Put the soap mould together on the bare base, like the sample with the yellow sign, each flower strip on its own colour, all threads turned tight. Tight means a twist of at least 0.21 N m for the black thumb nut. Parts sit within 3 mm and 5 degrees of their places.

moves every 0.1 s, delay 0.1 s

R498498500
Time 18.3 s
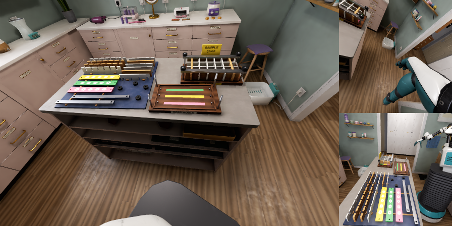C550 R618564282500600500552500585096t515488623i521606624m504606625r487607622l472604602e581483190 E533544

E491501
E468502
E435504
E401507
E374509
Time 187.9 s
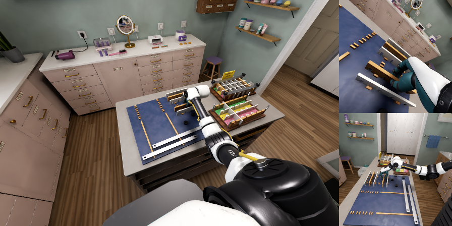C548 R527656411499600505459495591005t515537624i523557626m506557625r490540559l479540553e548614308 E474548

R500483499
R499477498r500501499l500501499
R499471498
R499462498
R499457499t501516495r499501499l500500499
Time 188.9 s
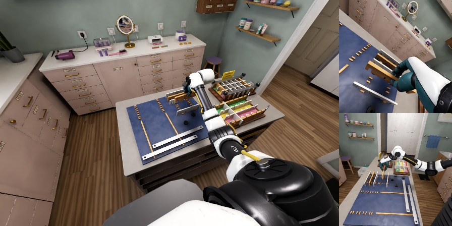C548 R527630411499600505459495591005t515537625i523557626m506557625r490542556l478542551e551609313 E474548

hold
hold
hold
hold
R504498496500504500500
R510498494500508501500
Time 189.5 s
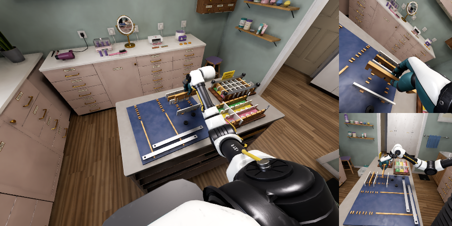C548 R528629411499600505460495591005t515537625i523557626m506557625r490542556l478542551e551609313 E474548

R517498491500513501500
R523498489500517500500
R529498486500521500500
R534498485500524500500
R536498484500526501500
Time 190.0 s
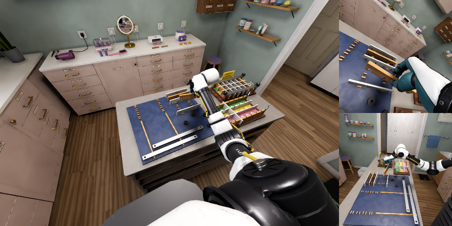C548 R539629406499600505488495599005t515537625i523557626m506557625r490542556l478542551e560612307 E474548

R536498484499527501500
R536498483499527501500
R537498483499528500500
R537498483500527500500
R537498483500527500500
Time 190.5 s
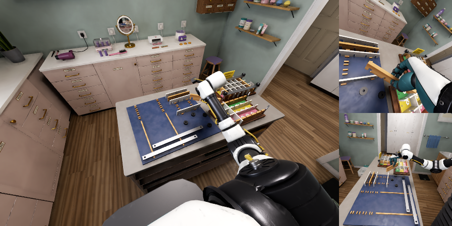C548 R557629399500600504532496595005t515537625i523557626m506557625r490542556l478542551e571611301 E474548

R537498483500527500500
R537498484499527501500
R537498484499527501500
R536498484499527500500
R536498484499527500500
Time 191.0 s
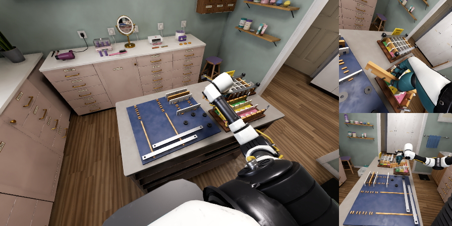C548 R575629392500600504570497572005t515537625i523557626m506557625r490542556l478542551e581607298 E474548

R535498484499527500500
R532498486500524500500
R527501487500520500500
R519509491500514500500
R511518494499508500500
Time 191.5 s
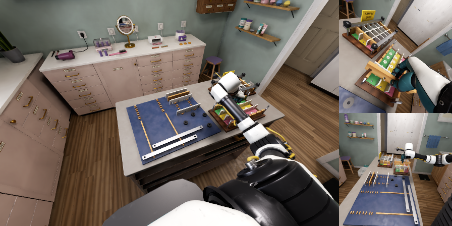C548 R589631386501600504591498542005t515537625i523557626m506557625r490542556l478542551e587603297 E474548

R503523497499504500500
R500521499
R499513500
hold
R499499499
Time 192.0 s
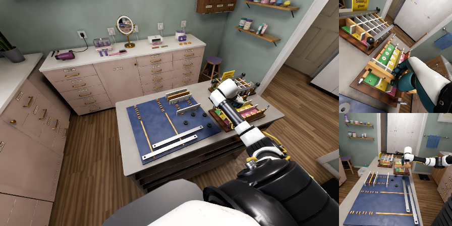C548 R591639386501600503592498539005t515537625i523557626m506557625r490542556l478542551e584606296 E474548

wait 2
R501499501500499499500
R502500503
R501500503
hold
R499498500
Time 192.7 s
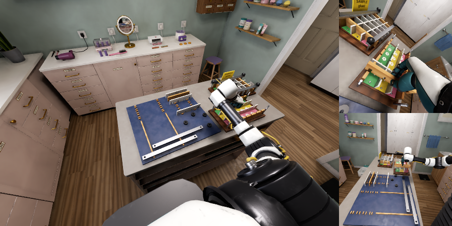C548 R591640387502600502592497540005t515537625i523557626m506557625r490542556l478542551e583607296 E474548

hold
hold
R499499500499500500500
hold
R499502500
R499504499
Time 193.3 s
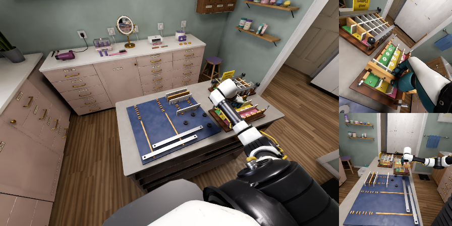C548 R591640387502600502592498540005t515537625i523557626m506557625r490542556l478542551e582607297 E474548

R499507499
R499508499
R499509499
R499507499
R499504499
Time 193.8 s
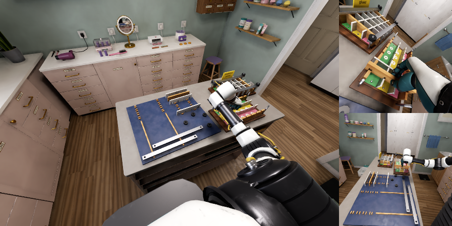C548 R591645387502600502592498540005t515537625i523557626m506557625r490542556l478542551e580609296 E474548

hold
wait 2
R500499499
R500500499499500500500
R499502499
R498502499
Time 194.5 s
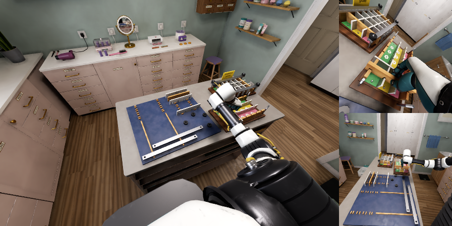C548 R591646387502600501592498540005t515537625i523557626m506557625r490542556l478542551e579609297 E474548

R499501499
R501500499
R501501499
R499502499
R498504499
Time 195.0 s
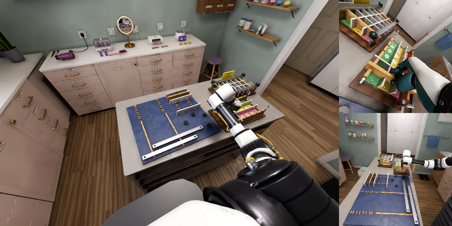C548 R592647387502600501592498540005t515537625i523557626m506557625r490542556l478542551e579610296 E474548

R499506499
R499508499
R499508499
R499506499
R499503499
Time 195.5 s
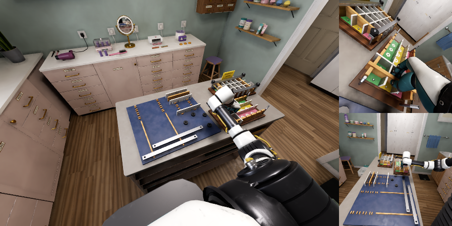C548 R591651387502600501592498540005t515537625i523557626m506557625r490542556l478542551e577611296 E474548

hold
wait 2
R500499499t501508498i500495499m500497499
R500498499t500501500i500500501m500499500
R499498499t500498500i500502500m500502500
R499498499t500496500i500504500m500504500
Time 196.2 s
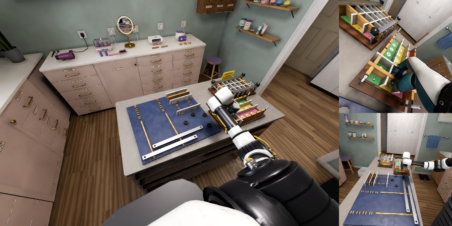C548 R591651387502600501592498540007t515536625i524558627m506558626r490542556l478542551e578611296 E474548

Rt500491500i500512500m500510500r500499502l500499501
R499496499t500492499i500508499m500508500r501497503l501497503
R499489499t500496500i500504499m500504500r500499506l501498505
R499479499t500499500r500499504
R499470499r500500503
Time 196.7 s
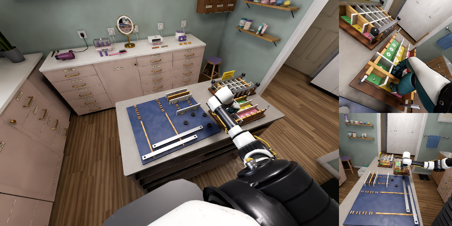C548 R591650387502600501592498540024t515527625i524567626m506567625r490540561l478539555e579610296 E474548

R499466499r500500502l500501503
R499468499r500500502
R499473499r500500502l500500502
R499483499r500500502
Ri500499500r500500502l501500501
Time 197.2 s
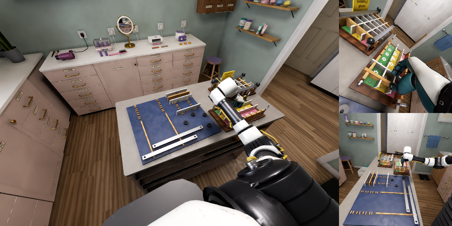C548 R591637387502600501592498540024t515527625i524566626m506566625r490540564l478540558e583605298 E474548

Rl501500501
hold
Rl500499501
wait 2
R495498501500497499500t500501500i500499500m500499500
R489498502501492499500
R482498504501487500500
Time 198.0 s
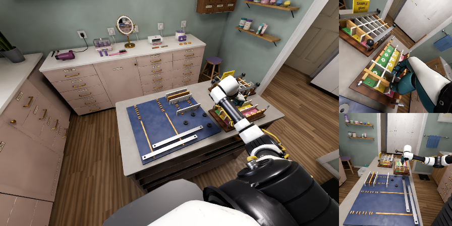C548 R590636387502600501591498542023t515528625i524565626m506566625r490540566l479539560e582606298 E474548

R477498504501483500500
R472499506500479500500
R468499507500476499500
R465499509501474500500
R464498509501474500500
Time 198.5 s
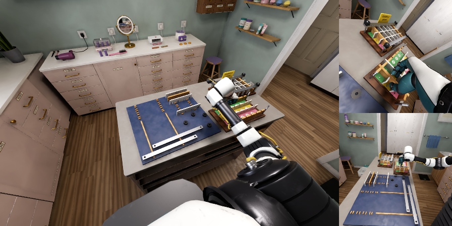C548 R578636390502600502573497568022t515528625i524565626m506565625r490540566l479539560e580609296 E474548

R464499508501473500500
R464498508501473500500
R464499508501473500500
R465498509501474500500
R465498509501474500500
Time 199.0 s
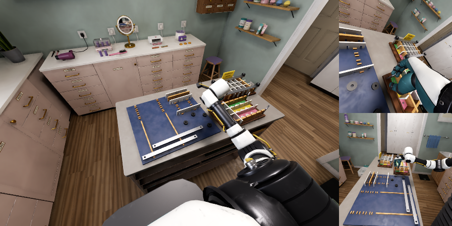C548 R562636394501600504537496593022t515528625i524565626m506565625r490540566l479539560e576612296 E474548

R465498509501474500500
R464499508501473500500
R464499508501473500500
R465498508501473500500
R465499508501474500500
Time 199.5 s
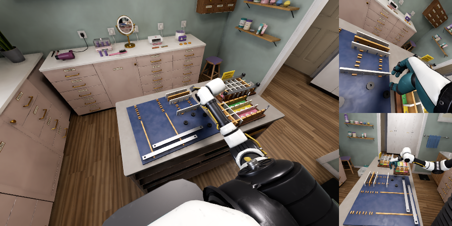C548 R545636399500600505494495600022t515528625i524565626m506565625r490540566l479539560e569614299 E474548

R467501508500475500500
R469505507500478500500
R479517505500484500500
R488529502501491500500
R496532499
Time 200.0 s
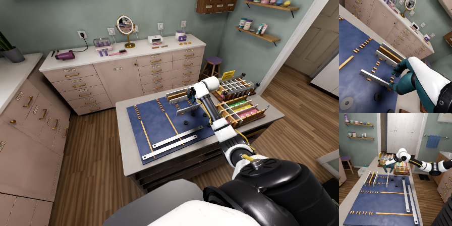C548 R532640402499600505460495592022t515528625i524565626m506565625r490540566l479539560e561615303 E474548

R499526498
R500514499
hold
hold
hold
